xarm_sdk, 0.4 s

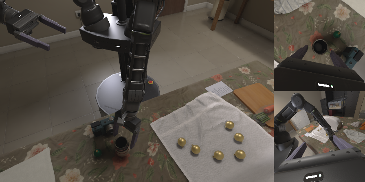R 476 -45 485, -14 90 -41, 99 13 -4, 110. L 602 263 86, 33 -10 -94, -28 -96 0, 92. Camera 897 462 798, -62 -26 -74, -36 93 -3
right.set_servo_cartesian([475.6, -45.2, 485.3, -174.8, -65.4, 92.9])
right.set_gripper_position(850)
left.set_servo_cartesian([601.5, 262.6, 86.3, 179.9, -20.0, -16.3])
left.set_gripper_position(711)

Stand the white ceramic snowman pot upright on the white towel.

right.set_servo_cartesian([475.4, -45.2, 485.4, -174.9, -65.4, 93.1])
left.set_servo_cartesian([616.9, 258.5, 42.0, 179.9, -20.0, -15.8])
